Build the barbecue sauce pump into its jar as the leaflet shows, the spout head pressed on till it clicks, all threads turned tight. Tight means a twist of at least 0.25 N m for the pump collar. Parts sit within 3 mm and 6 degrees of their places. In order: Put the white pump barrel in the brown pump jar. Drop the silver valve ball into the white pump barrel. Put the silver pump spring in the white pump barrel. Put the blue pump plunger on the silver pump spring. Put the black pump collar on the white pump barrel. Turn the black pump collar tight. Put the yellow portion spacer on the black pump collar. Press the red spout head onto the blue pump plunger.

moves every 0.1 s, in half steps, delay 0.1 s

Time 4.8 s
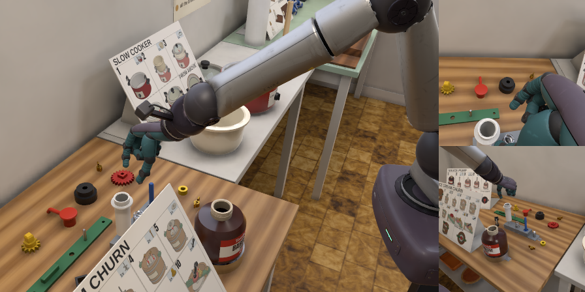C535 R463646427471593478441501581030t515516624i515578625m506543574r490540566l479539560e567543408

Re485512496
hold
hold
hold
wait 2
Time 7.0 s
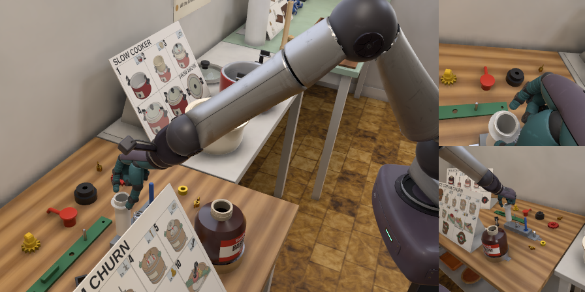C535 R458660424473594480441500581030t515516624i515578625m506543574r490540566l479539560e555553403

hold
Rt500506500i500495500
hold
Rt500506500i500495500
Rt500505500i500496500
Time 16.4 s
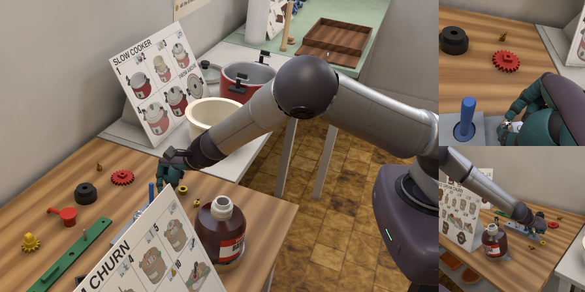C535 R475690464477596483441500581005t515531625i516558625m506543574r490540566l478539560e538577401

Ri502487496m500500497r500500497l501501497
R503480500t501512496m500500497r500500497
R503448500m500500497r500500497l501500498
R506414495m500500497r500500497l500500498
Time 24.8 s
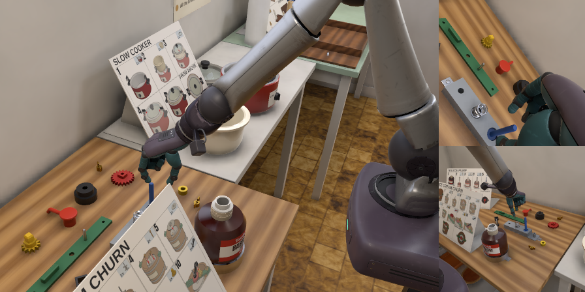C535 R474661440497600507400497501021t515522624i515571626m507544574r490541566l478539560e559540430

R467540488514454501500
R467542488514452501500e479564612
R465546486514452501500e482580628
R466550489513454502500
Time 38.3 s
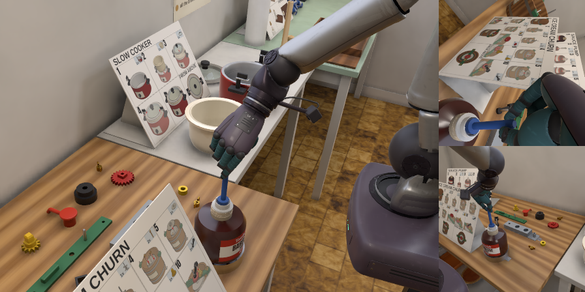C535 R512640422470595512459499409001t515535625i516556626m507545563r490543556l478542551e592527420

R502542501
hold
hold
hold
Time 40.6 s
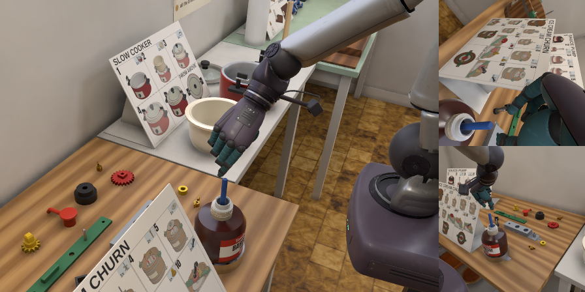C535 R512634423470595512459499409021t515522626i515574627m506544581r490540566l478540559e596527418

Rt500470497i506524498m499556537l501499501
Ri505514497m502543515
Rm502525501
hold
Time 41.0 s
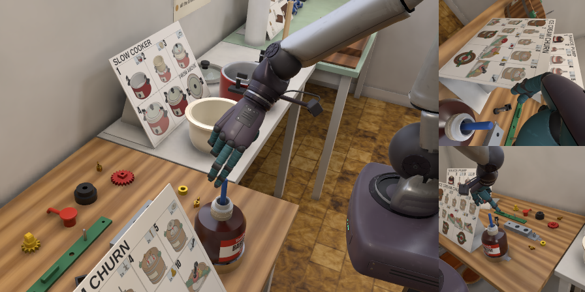C535 R512634423470595512459499409096t515489623i523604625m506599626r490540566l479539560e596527418

hold
R471514516500506497500t500504501i500497501m500497500
R436528532496514495500t500516501i500486501m500487500
R405542547494522491500m500487500
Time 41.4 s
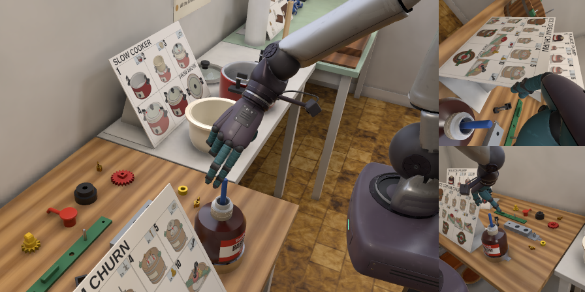C535 R510635423471595512458499409096t515491624i523603625m506604625r490540566l479539560e595527418

R389550555493524490500t500505500m500494500
R383552557494526491500t500505500i500499500m500496500l500500499
R383554557494526491500t500501500i500498500m500496500l500500499e380548548
R383554557494528491500t500507500m500498500
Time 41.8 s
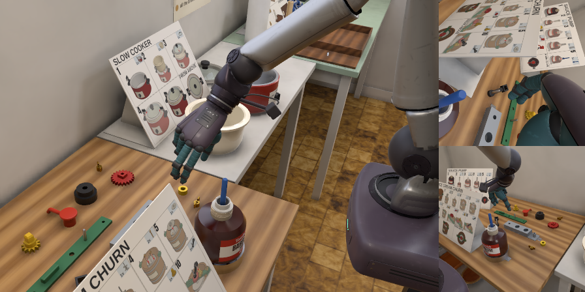C535 R492644432479597512446499416074t515503624i523592626m506592625r490540566l479539559e577531428

R381554556493528492500t501510500i500496500m500497500r500500497l500501498
R381554559493528492500t500499500i501500500m500499500r500500501l500500501
R381554559493528492500r500500501
R381556559492528491500
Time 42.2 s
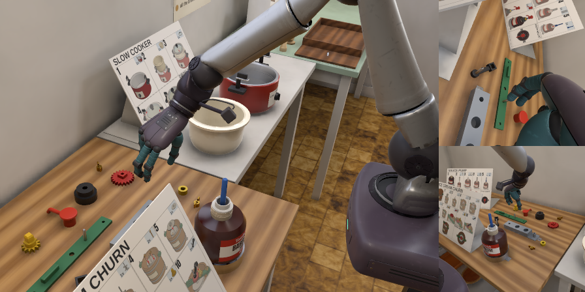C535 R473653442486598511434499425066t515508625i524589626m506590625r490540565l478539559e559541435

R383556557492526491500
R383556557490528493500e404600515
R383556557492526494500e407608511
R383556557492528494500
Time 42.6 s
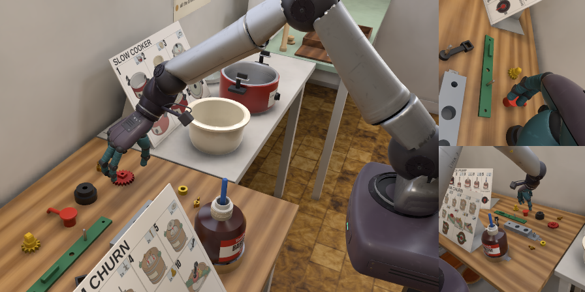C535 R454662451493600507423499436070t515504624i524590626m506590625r490540566l478539560e542555439

R384558558492528494500
R385562557492528494500
R392564554491526496500
R412566541492520497500
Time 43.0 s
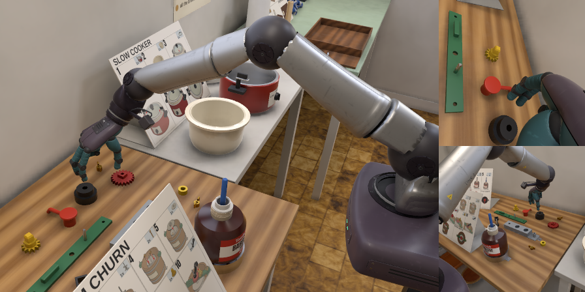C535 R435672460499600503414500449071t515504624i524590626m506590625r490540566l478539560e529575441

R436560532494516498500
R463542520
hold
hold
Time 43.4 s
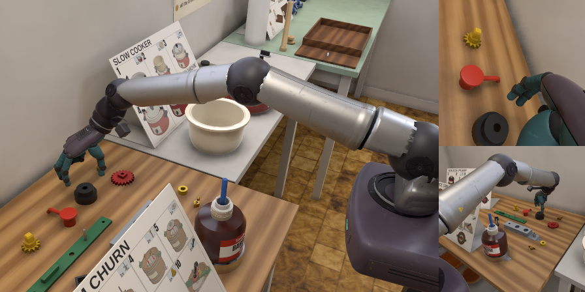C535 R424682465501600500410500456071t515504624i524590626m506590625r490540566l478539560e522597444

hold
hold
hold
R503516500
R503534500
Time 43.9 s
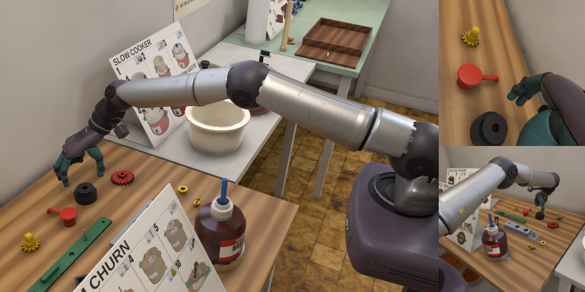C535 R424682466500600500410500456071t515504624i524590626m506590625r490540566l478539560e522600445

R503548500
R503552500
R503552500
R503548500
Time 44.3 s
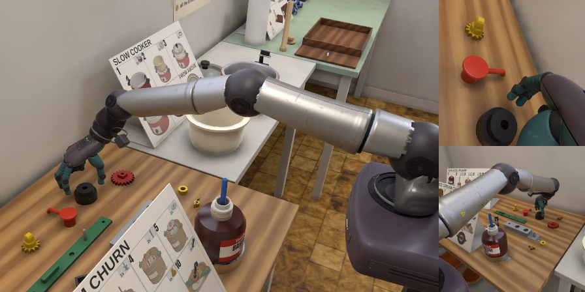C535 R424690466500600500410500456071t515504624i524590626m506590625r490540566l478539560e521604445

R503534500
hold
hold
hold
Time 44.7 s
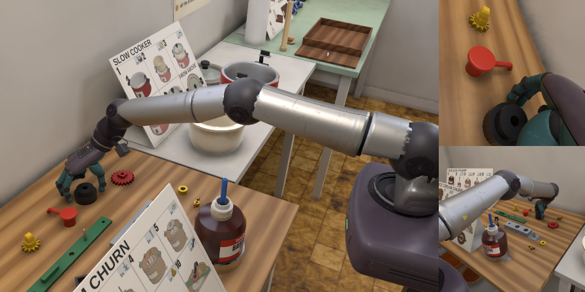C535 R424695466500600500410500456071t515504624i524590626m506590625r490540566l478539560e521610446

hold
Rt500505500i500496500m500495500
hold
Rt500505500i500496500m500495500
Rt500504500i500496500m500495500
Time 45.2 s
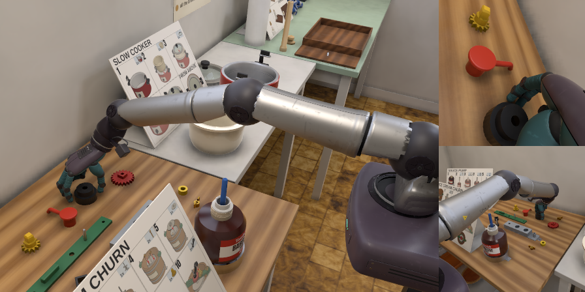C535 R424695466500600500410500456063t515508624i524586626m506585625r490540566l478539560e521610446

Rt500504500i500496500m500495500
Rt500504500i500495500m500495500
Rt500504500i500495500m500495500
Rt500499500i500495500m500501500
Rt500501500i499500500m500499500
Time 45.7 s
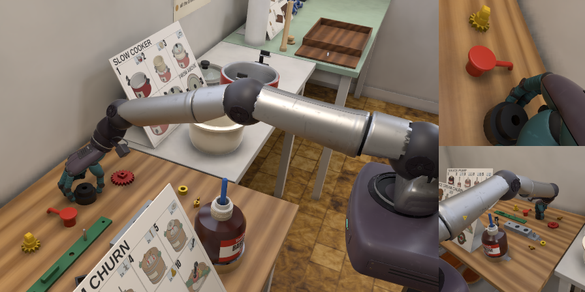C535 R424695466500600500410500456054t515511624i524581626m506580625r490540566l478539560e521610446

Rt501511499i499497499m500495499r500500499l501500499
Rt501521497i499492499m500490498r500500497l501500497
Rt502526495i499488498m500488497
R506492499t501524496r500500497l501500497
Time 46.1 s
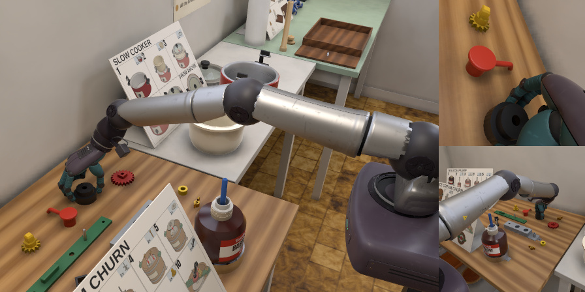C535 R424695466500600500410500456052t515513624i524580625m506580625r490540565l479539559e521610446

R514464495500494500500t501525496i499486498m500486497r500500497l501500497
R526432489500486500500r500500497
R552412477500474500500r500500497l500500498e514390491
R580410463500466500500t502526495i499488498r500500497l500500498e526366489
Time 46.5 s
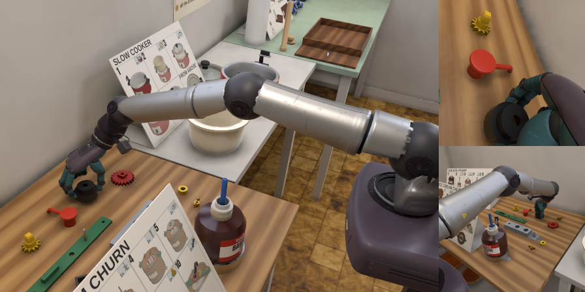C535 R425691465500600500411500454051t515513624i524579625m506579625r490540561l480539555e522604446

R600416453500460500500e537360488
R612418447500456500500r500501498l500501498e546366489
R616422445498454499500
R616424445498454499500
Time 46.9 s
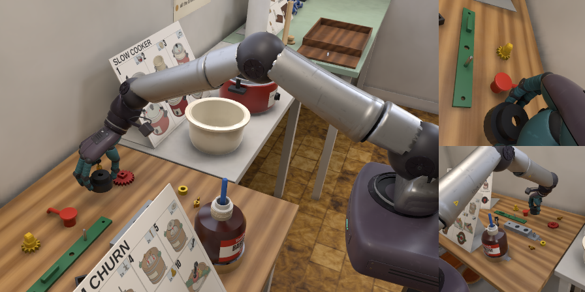C535 R439677459500600500422500437051t515513624i524578625m507579625r491540558l479539553e527582444

R616424445498454499500r499501499l500501499
R617424447498456499500
R618424446500456497500
R618424446500454497500t503526495m499487497r500502499l500501500e563416472
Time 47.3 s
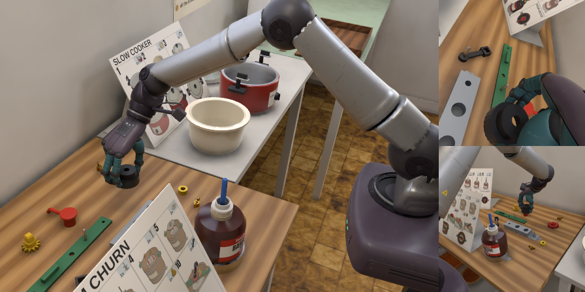C535 R457665449499600500441500419051t515513624i524578625m507579625r490541557l478541551e537564442

R617424447500454497500e564422468
R617424447498454499500
R615424446498456499500
R615424446498456499500
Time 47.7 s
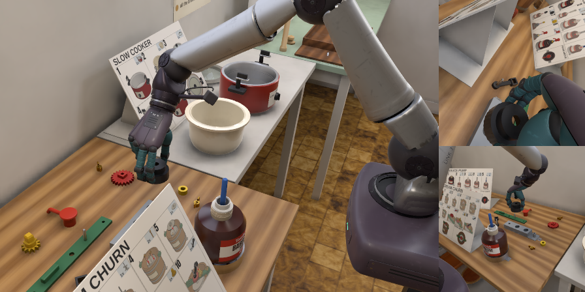C535 R478651439499600500466500406051t515513624i524579625m506579625r490543556l478542551e551547436

R615424446500456497500
R617426447501454498500
R618430446501454498500
R614438448500456497500
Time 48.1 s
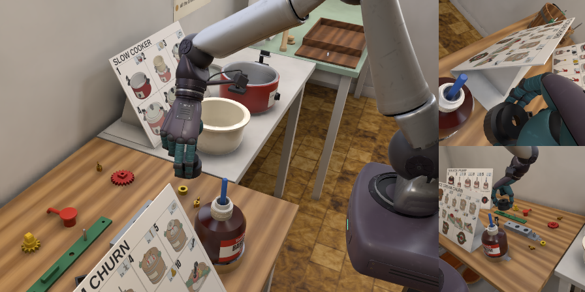C535 R494641431499600500487500401051t516513624i524579625m506579625r490543556l478542551e561539432

R594472458500464497500
R566508472500474497500
R536522485
hold
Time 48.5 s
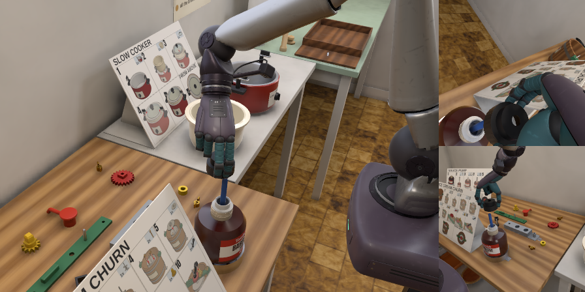C535 R510635424500600500508500400051t516513624i524579625m506579625r490543556l478542551e572533427

hold
Rt501526495
hold
hold
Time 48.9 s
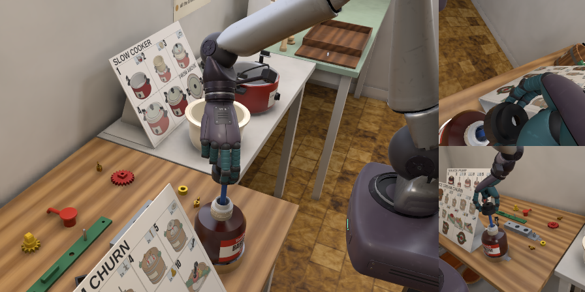C535 R511637423501600500511500401051t515513624i524579625m506579625r490543556l478542551e571533427

R503522502
R503544502e474512505
R504556501e468514506
R503550500
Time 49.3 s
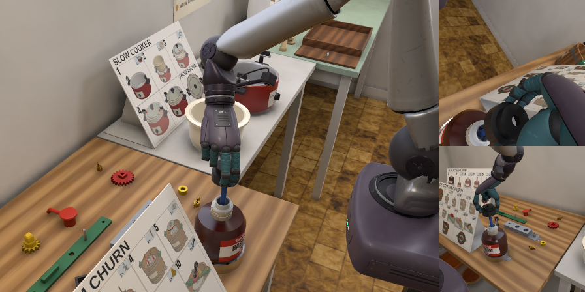C535 R511640423501600500510500401051t515513624i524579625m506579625r490543556l478542551e570534428

R504542501
R504538501
R502544501
R502552501
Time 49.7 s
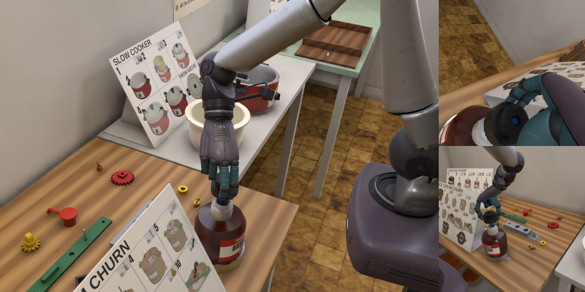C535 R512648423501600500510500401051t515513624i524579625m506579625r490543556l478542551e565536429

R502552501
R503544500
R503536500
R503528500
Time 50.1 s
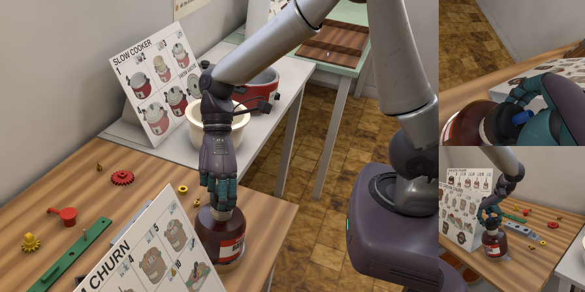C535 R511656423501600500510500401051t515513624i524579625m506579625r490543556l478542551e560539432

R503518500
hold
hold
hold
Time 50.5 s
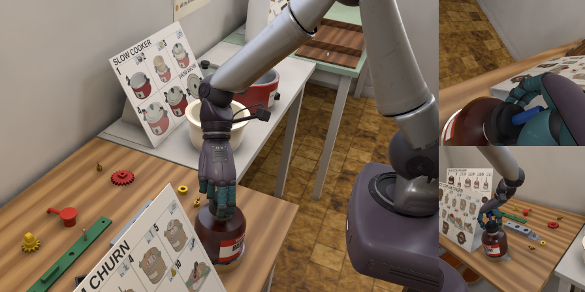C535 R511660423501600500510500401051t514513624i524579625m506579625r490543556l478542551e558541433

R503502502500542500500
R503502502500586500500
R503500502499620502500e559466484
R503500502499634502500
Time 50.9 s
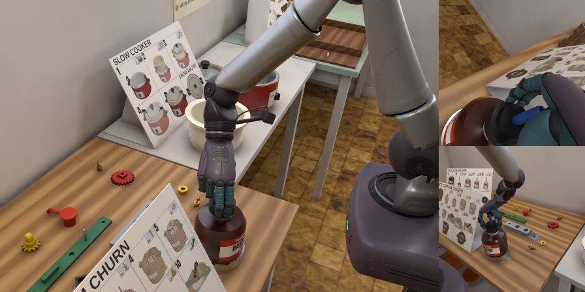C535 R511660423500600500493500400051t514513624i524578625m506579625r490543556l478542551e561539433

R502500501500638500500
R502500501500636500500
R503500502500620500500
R505500504500600500500
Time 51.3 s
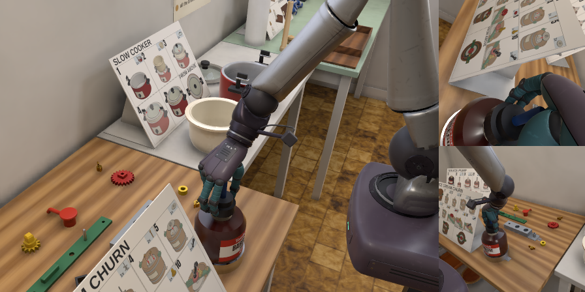C535 R511660423500600500427499432051t514512624i524578625m506578625r490543556l478542551e572533429

R505502504500586500500e528486463
R506502502501574498500
R506502502501560498500e506494442
R506500502500548500500
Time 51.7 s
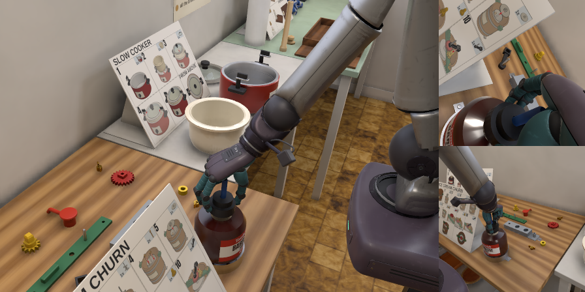C535 R511660423499600500403499478051t514513624i524578625m506578625r490543556l478542551e577531423

R506500502500542500500
R506500502500538500500
R504500501500538500500
R504502501500536500500
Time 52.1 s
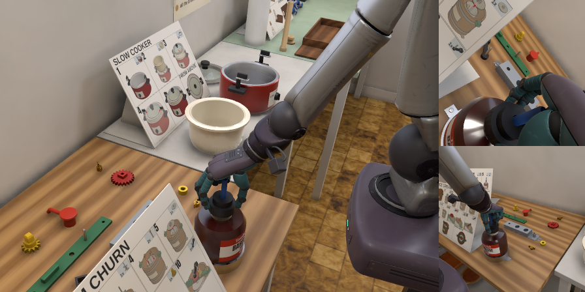C535 R511660423500600500400500503051t514513624i524578625m506579625r490543556l478542551e578530414

R504502501500536500500
R504502501500538500500
R504502501501540498500
R504502501501542498500t504525496i498487499
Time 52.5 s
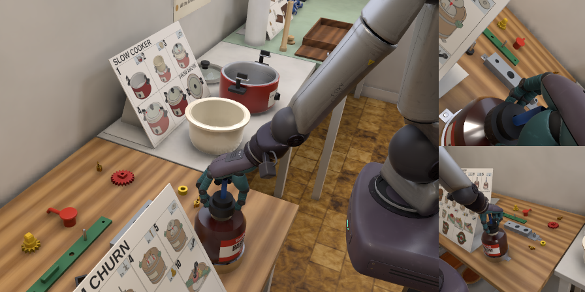C535 R511660423500600499403500524051t514514624i524579625m506579625r490543556l478542551e577531404

R503500502502542501500
R503500502502544501500
R503502502502544501500
R502502501500556500500
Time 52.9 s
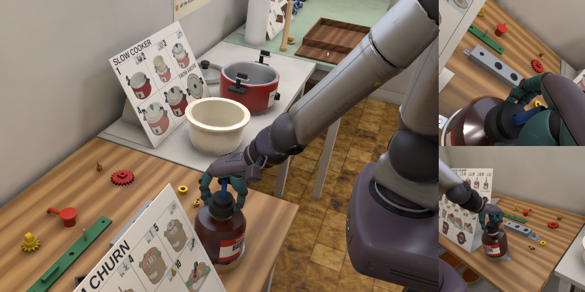C535 R512660423500600499411500546051t515514624i524579626m506580625r490543556l478542551e577535386

R502502501500584500500
R502502501501610498500
R503502500503628500500
R502502501503636500500
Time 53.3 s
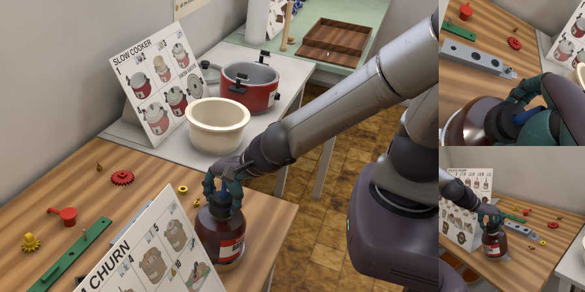C535 R512660423500600499437501578051t515514624i524579626m506579625r490543556l478542551e578541372

R502502501503638500500e421506546
R502502501501636498500e403496587
R502502501500630500500e395496614
R502502501500624500500e398498633
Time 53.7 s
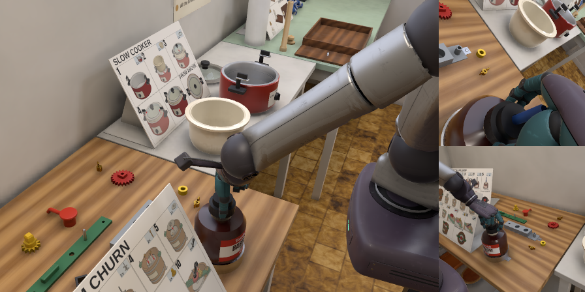C535 R512660423500600500508500600051t516514624i524579626m506579625r490543556l478542551e569543375

R502502501500620500500t500525495e406504649
R502502501500616500500e415512664
R500500503500592500500e439514639
R500500503500556500500
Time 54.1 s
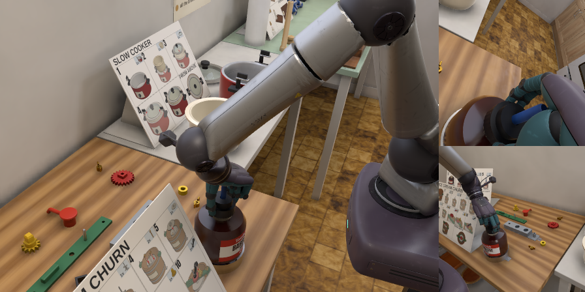C535 R512660423500600501574500567051t516513624i524579626m506579625r490543556l478542551e551544403

hold
hold
hold
hold
